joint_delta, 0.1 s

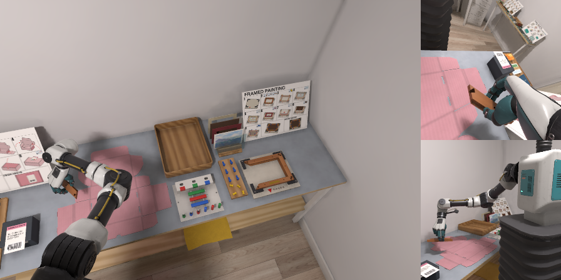R joints 5 57 81 88 -81 -76, 371 -490 131, -3 -6 -100, 40 91 -7, 19, tips 15 30 124, 23 64 125, 6 64 125, -10 43 56, -22 42 51. Torso joints 451. Base. Camera -315 -121 1292, 9 -57 -82, -97 -24 6

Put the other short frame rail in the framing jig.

R500500502500500502485t501518494i499491497m499491497r500500500l500500500 B474482465
